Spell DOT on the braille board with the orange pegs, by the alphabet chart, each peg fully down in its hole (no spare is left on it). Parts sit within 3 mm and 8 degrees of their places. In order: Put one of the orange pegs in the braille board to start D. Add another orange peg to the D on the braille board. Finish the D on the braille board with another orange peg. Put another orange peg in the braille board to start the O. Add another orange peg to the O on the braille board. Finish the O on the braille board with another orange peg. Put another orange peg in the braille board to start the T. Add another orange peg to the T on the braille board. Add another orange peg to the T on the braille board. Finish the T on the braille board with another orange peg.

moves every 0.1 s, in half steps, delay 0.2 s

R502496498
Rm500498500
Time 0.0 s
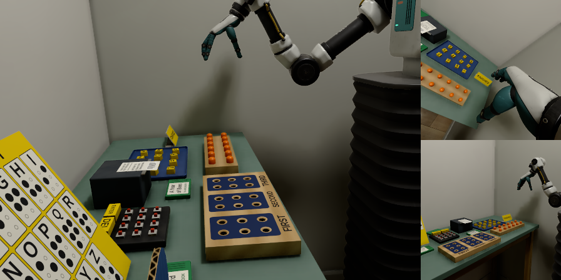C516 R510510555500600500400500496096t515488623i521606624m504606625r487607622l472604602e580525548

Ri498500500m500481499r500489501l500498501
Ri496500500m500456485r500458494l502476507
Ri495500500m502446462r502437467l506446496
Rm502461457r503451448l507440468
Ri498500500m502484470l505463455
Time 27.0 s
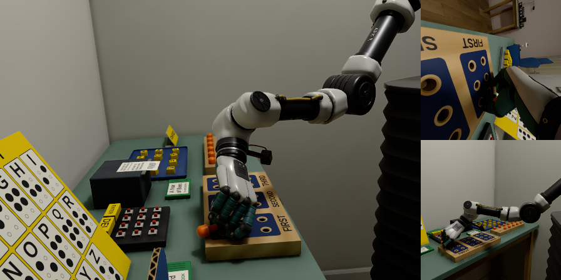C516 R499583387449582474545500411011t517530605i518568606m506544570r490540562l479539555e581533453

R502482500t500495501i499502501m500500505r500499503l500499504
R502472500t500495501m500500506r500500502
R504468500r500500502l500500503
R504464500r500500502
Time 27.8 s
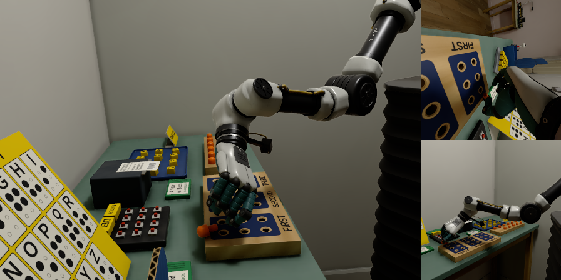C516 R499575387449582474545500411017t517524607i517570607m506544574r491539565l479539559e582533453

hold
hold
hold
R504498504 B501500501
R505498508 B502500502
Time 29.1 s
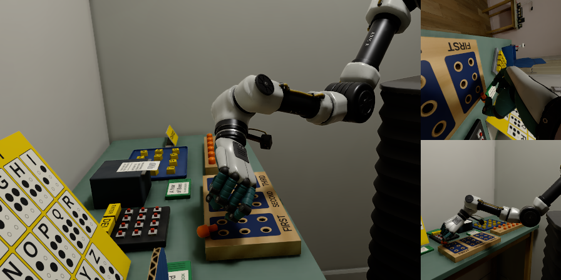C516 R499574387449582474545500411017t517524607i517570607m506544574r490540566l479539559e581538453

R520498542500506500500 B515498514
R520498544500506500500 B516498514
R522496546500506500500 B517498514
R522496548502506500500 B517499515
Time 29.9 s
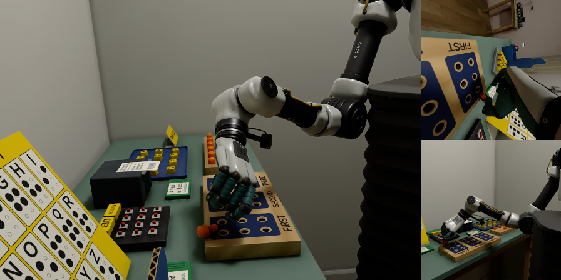C516 R499573387449582475545500411017t517524607i517570607m506544574r490540566l479539559e578548456

R520496544500506500500 B515499514
R519498539500504500500 B514499513
R517498535500504500500 B513498511
R515498533500504500500 B512499510
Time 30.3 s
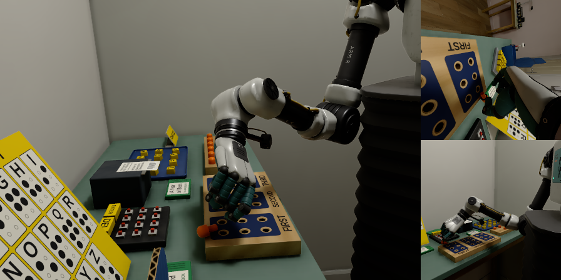C516 R499574387449582474545500410017t517524607i517570607m506544574r490540566l479539559e576551459

R513496531500504500500 B510499509
R512496525500504500500 B509499508
R512496519 B507499507
R509498515 B506500505
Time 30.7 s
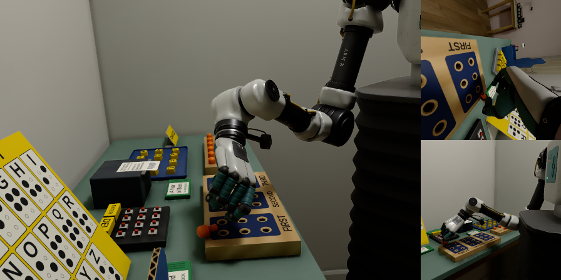C516 R499574387449582474545500411017t517524607i517570607m506544574r490540566l479539559e574553462

R507496509500502502500 B504500503
R504496506
hold
hold
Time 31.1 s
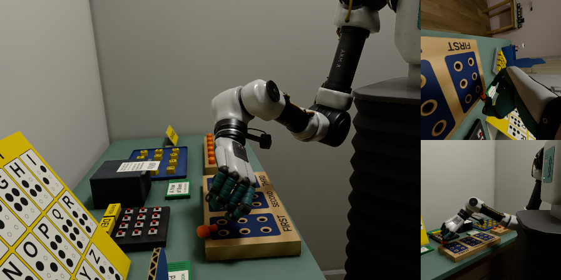C516 R499573387449582474545500411017t517524607i517570607m506544574r490540566l479539559e572554463

hold
hold
R502498498
hold
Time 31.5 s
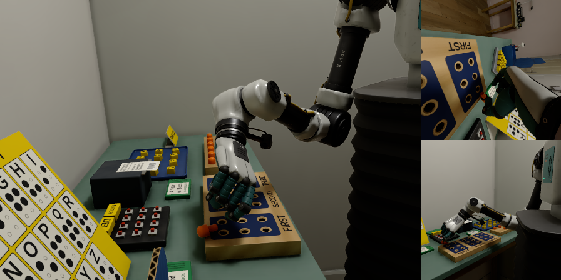C516 R499573387448582474544500410017t517524607i517570607m506544574r490540566l479539559e573554464

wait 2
R498496498502500496500
R496496496505502490500
R492496497508502481500
R490496495512502475500
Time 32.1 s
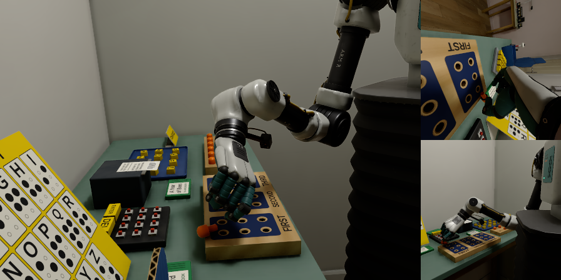C516 R499573387450583475544500410017t517524607i517570607m506544574r490540566l479539559e572554463

R486496495513502469500
R485498493515502467500
R485498493517504464500
R487498493517504464500
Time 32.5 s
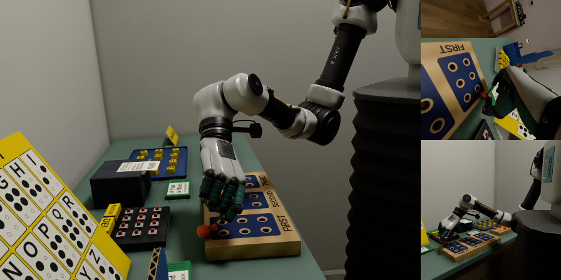C516 R497574386466592483543499410017t517524607i517570607m506544574r490540566l479539559e564551459

R488500495517504464500
R488502495515502465500
R486500495515504463500
R488502495515504465500
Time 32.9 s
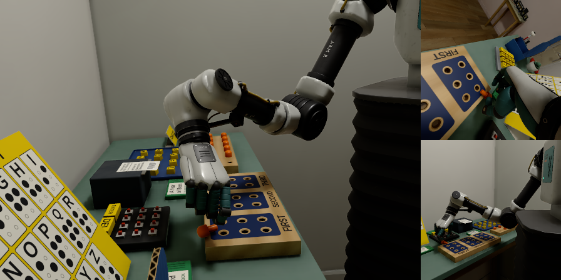C516 R495575386490599495540500409017t517524607i517570607m506544574r490540566l479539559e553544451

R490502495515504467500
R494504495514502471500
R496502496510502479500
R498502498507500487500
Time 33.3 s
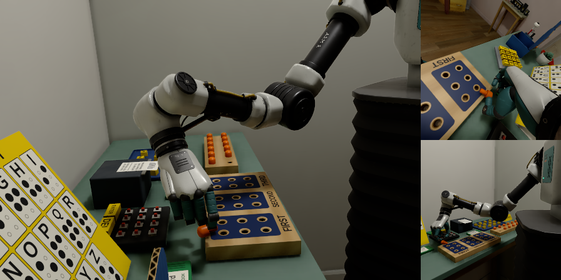C516 R493576385515599506538499408017t517524607i517570607m506544574r490540566l479539559e543535443

R500500500503500494500
hold
hold
hold
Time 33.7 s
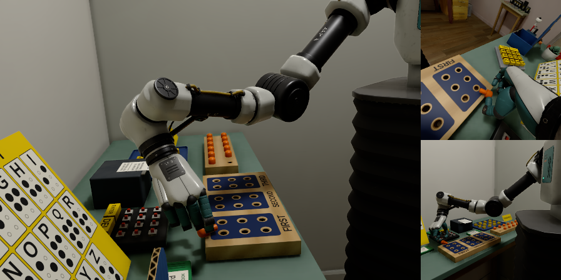C516 R492577385524597510538500407017t517524607i517570607m506544574r490540566l479539559e538529438

R504504502
R504512502
R504518502
R504516502
R502512500
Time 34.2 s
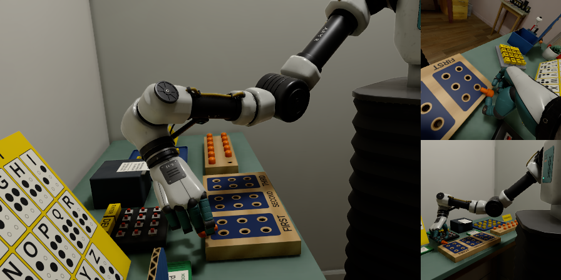C516 R492579385524597510538500407017t517524607i517570607m506544574r490540566l479539559e538530439

R502510500
R502504500
R504502500
R504500500
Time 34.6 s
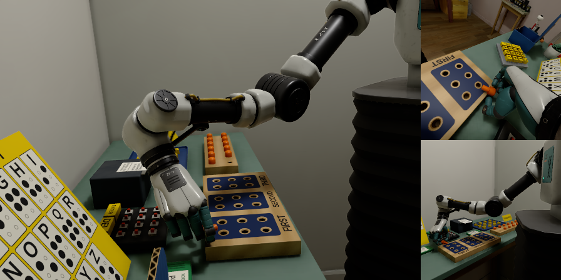C516 R492582385524597510538500407017t517524607i517570607m506544574r490540566l479539559e538529438

hold
hold
Rt500505500i500496501
hold
Ri500495500
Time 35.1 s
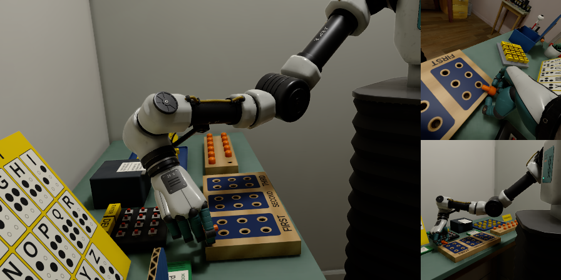C516 R492583385524597510538500407017t517524607i517570607m506544574r490540566l479539559e539529438

Ri501494500
Rt500501500
Rt500502500
Rt500499499i500499499
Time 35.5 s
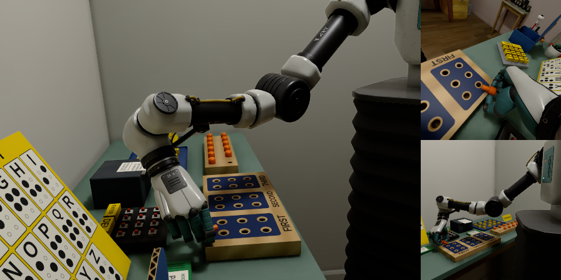C516 R492583385524597510538500407010t517529607i518564608m506544574r490540566l479539559e539529438

Rt500502498i500496497m500500497r500500497l500500498
hold
Rt501504499i501496499m500500497r500500497l501500497
R502494500m500500497r500500497
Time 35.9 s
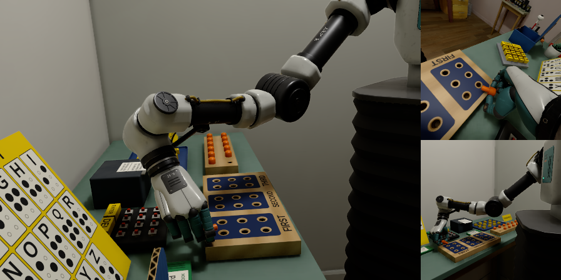C516 R492583385524597510538500407009t517529606i518562608m506544574r490540565l479539559e539529438

R502488500m500500497l501501498
R502482500m500500497r500500497l500500498
R504478502
R504478504i500495498m500500497r500501497l500500498
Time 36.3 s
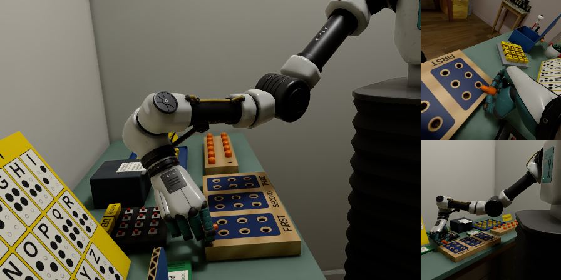C516 R492582385524597510538500407007t518530606i518562608m506544569r491540562l479540556e539529438

R497484510499504506500
R489492517497508512500
R488496523496514518500m500501498r499501499l500501499
R488496525496518524500
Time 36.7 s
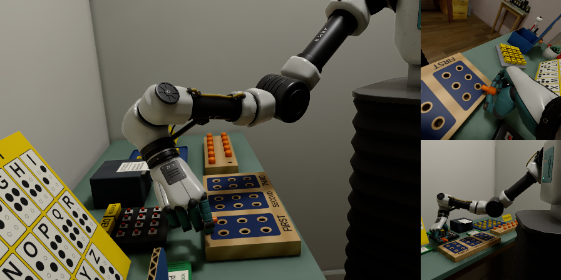C516 R492579386522597509537500407007t518531606i518562608m506544566r491541558l479540553e539531440

R488498527495520531500
R490500527495520531500
R490502525495520531500
R490502523495520531500
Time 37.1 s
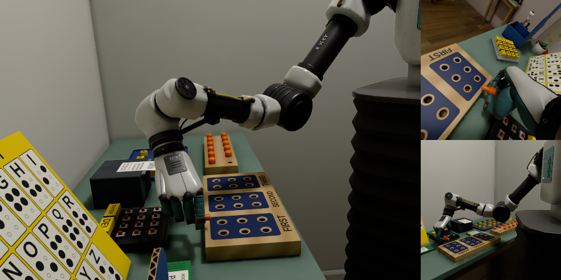C516 R488579391507600504526502403008t518531606i518562608m506545564r490542558l478541552e544538449

R492502521493520531500
R494502519492518529500
R495502514494516523500
R497502508497512516500
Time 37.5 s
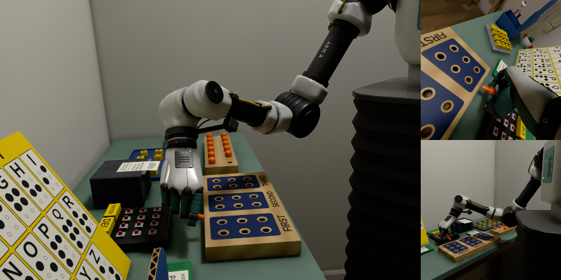C516 R485580395486599500511502401008t518531606i518562608m506545564r490542558l478541552e552545460

R500500504499506510500
hold
hold
hold
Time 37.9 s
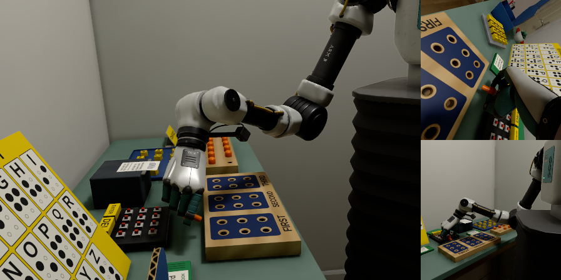C516 R483581398474597499503500400008t518531606i518562608m506545564r490542558l478541552e557548464

R502506498t499501499m500500501
R502514498t499500499i501496498
R504518498m500499502r500500501l500500501
R506514499r500500502
